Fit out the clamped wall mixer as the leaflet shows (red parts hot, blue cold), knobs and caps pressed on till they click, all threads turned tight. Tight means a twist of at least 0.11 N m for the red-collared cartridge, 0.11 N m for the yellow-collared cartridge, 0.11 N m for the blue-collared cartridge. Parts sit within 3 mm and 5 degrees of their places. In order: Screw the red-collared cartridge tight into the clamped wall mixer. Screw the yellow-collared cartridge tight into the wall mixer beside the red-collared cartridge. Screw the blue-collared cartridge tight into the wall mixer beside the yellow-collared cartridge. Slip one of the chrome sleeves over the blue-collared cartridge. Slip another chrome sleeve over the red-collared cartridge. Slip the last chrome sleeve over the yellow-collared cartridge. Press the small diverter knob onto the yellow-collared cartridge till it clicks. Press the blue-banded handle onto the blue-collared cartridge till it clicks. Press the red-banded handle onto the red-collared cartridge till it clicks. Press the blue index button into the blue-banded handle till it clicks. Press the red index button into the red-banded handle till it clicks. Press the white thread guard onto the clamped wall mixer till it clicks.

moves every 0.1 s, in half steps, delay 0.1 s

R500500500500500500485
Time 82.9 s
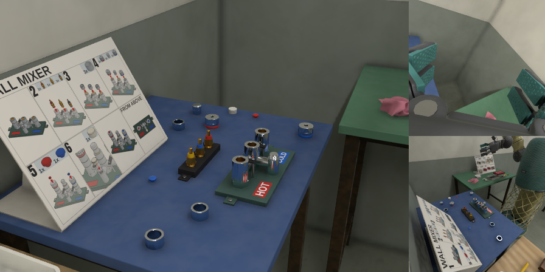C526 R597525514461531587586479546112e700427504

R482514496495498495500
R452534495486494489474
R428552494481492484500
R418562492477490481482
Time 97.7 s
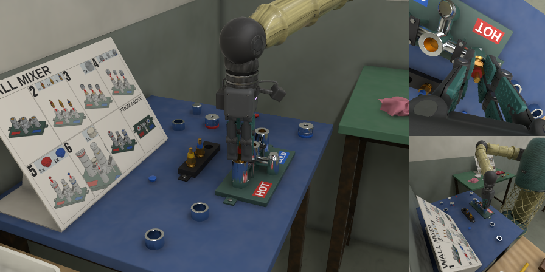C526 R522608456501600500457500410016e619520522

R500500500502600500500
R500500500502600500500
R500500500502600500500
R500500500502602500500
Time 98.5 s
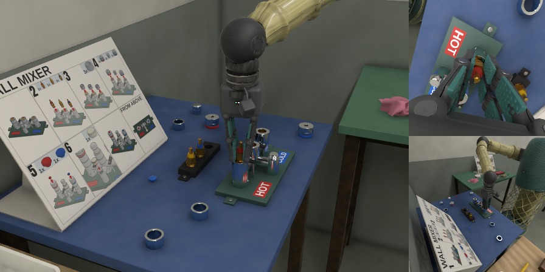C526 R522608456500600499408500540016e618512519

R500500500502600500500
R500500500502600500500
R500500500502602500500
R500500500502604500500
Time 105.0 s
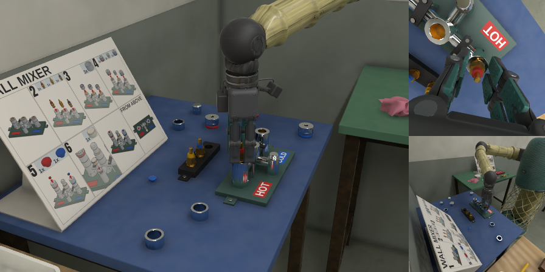C526 R522608456500600500505500400031e619523523

hold
R500500500500500500469
R500500500500502500500
R500500500500514500500
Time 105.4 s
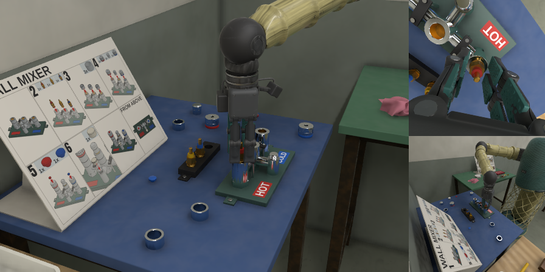C526 R522608456501600500505500400020e619523523

R500500500500550500500
R500500500502582500500
R500500500502598500500
R500500500502602500500
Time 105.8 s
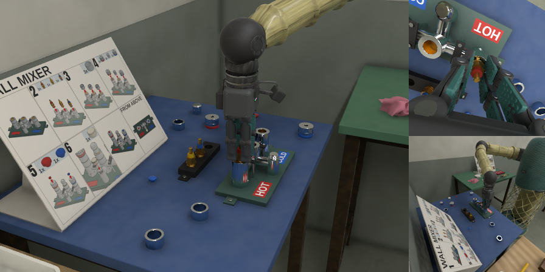C526 R522608456501600500452500412019e619521523

R500500500502604500500
R500500500502604500500
R500500500502602500500
R500500500502602500500
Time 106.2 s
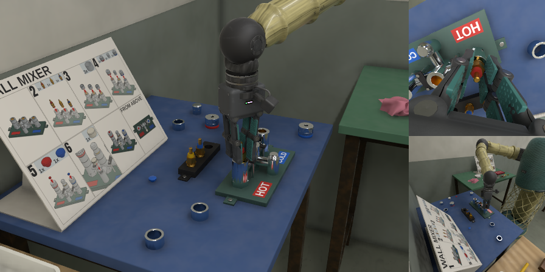C526 R522608456501600499404500472019e618517521

R500500500504604501500
R500500500504604501500
R500500500502604500500
R500500500502604500500
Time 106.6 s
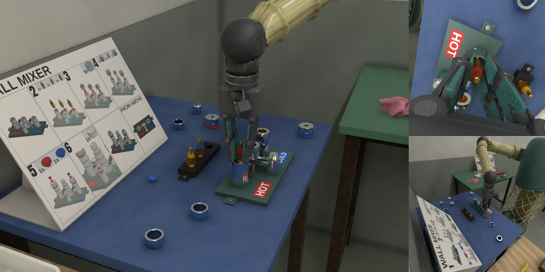C526 R522608456500600499413500549019e618512519

R500500500502602500500
R500500500502602500500
R500500500502604500500
R500500500502604500500
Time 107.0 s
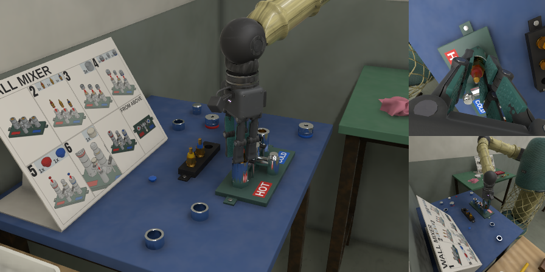C526 R522608456500600499474501597019e617507517

R500500500502602498500
R500500500502602498500
R500500500502604500500
R500500500502600500500
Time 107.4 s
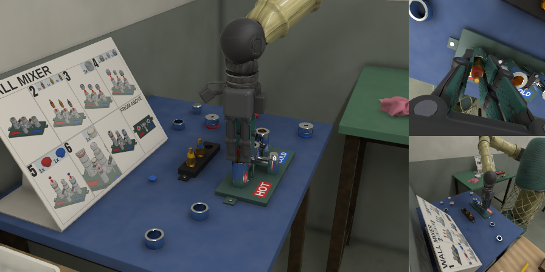C526 R522608456500600499550501586019e617501513

R500498500502574498500
R500498500502548498500
R500498500502536498500
R500498500502534498500
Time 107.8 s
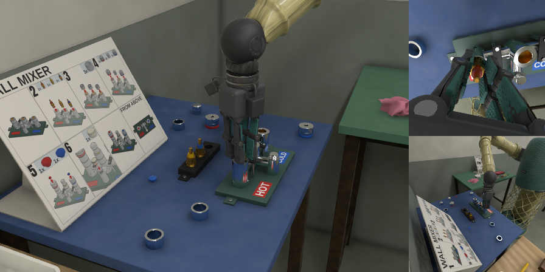C526 R522608456500600499583500556019e616497510

R500498500502534498500
R500498500502538498500
R500498500502562498500
R500498500502584498500
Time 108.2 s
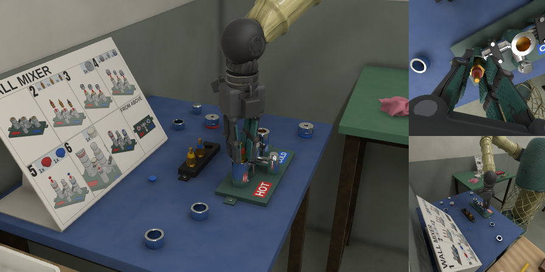C526 R522608456500600499597500524019e616493507

R500498500502572498500
R500498500502548498500
R500498500502536500500
R500498500502534500500
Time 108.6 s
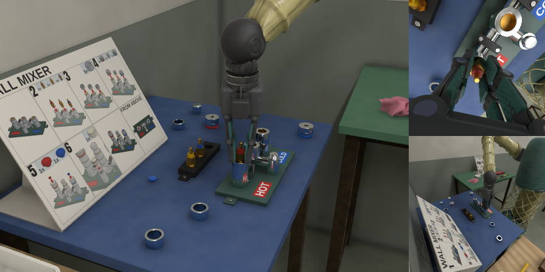C526 R522609456500600500598500481019e615489503

R500498500502534498500
R500498500502538500500
R500498500502562500500
R500498500502582500500
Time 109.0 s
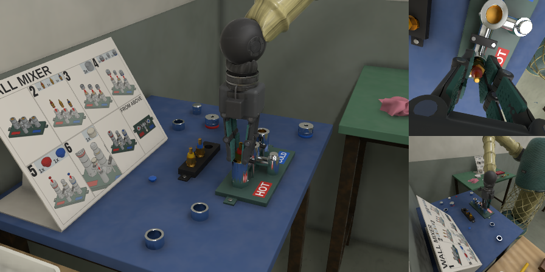C526 R522609456500600500585500448019e615486499

R500498500502558500500
hold
hold
hold
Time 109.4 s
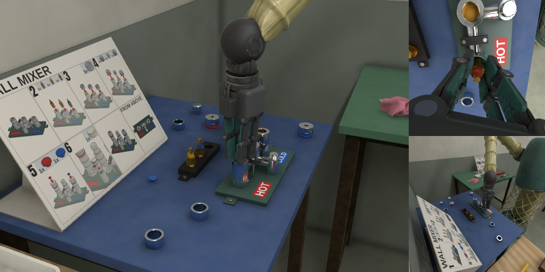C526 R522609456500600500569500428019e614483496

R500498500500498500512
R500498500500490500500
R500498500502454500500
R502500500500414500500
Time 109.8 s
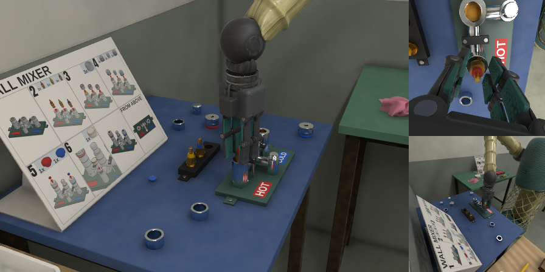C526 R522608456500600500580500440031e614484497

R500502500500396500500
R500502500500394500500
R500500498500394498500
R500500498500392498500
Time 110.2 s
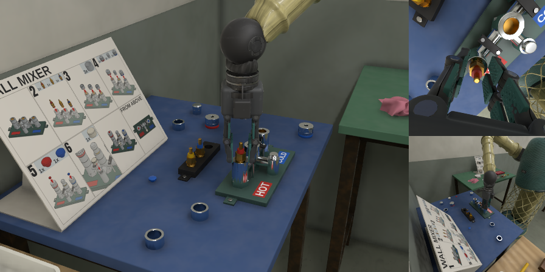C526 R522608456500600500599499516031e616493506

R500500500498392500500
R500500500498394500500
R502502500498396500500
R500500498500398500500
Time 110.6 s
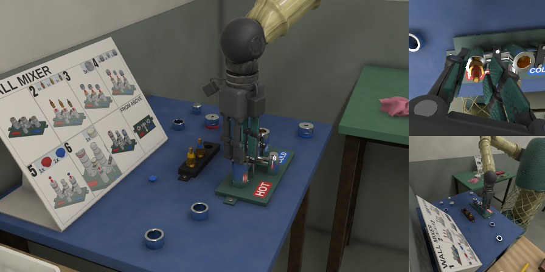C526 R522608456500600500556500583031e617501513

R500500498500398500500
R500500500498398500500
R500502500498398498500
R500500500500398500500
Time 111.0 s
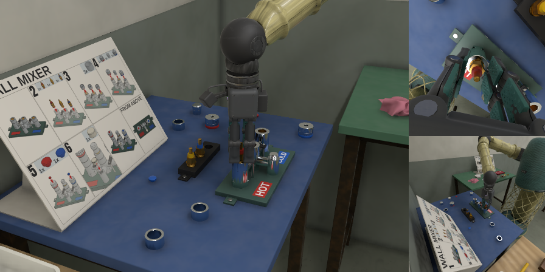C526 R522608456501600500481500598031e617508517

R500500498500398500500
R500500500500400500500
R500500500500400500500
R500500500498398500500
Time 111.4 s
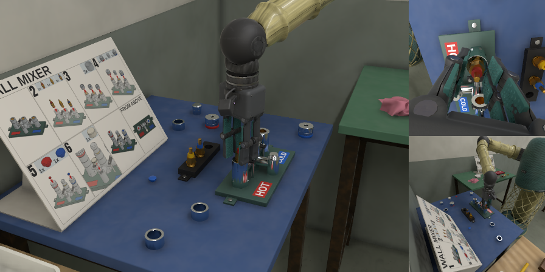C526 R522608457500600500418500557031e618513520

R500500498498398498500
R500502498500398498500
R498500498500398500500
R500500500500398500500
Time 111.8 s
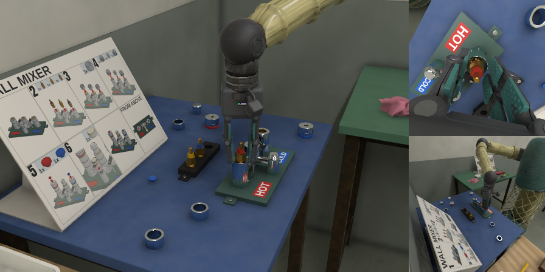C526 R522608456500600500402500482031e618518521

R502500500498398500500
R500498500498398500500
R500500500500398500500
R500500498500398500500
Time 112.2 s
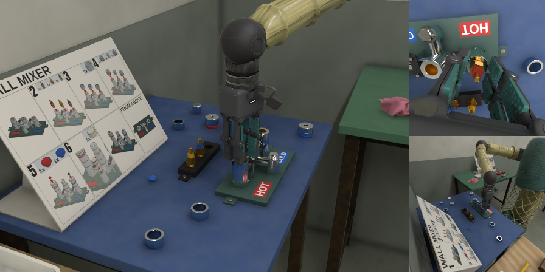C526 R522608456500600500443500418031e619522523

R500500498500398498500
R500500500500400500500
R500500500500406500500
R500500500500442500500
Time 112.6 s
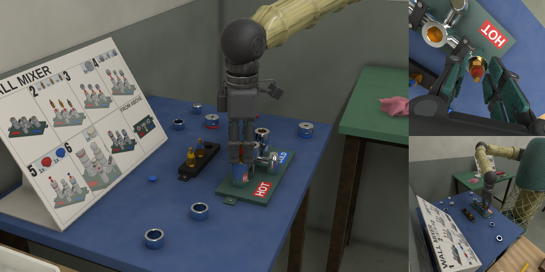C526 R522608456500600500515500401031e619524524

R500500498500480500500
hold
hold
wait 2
R500500500
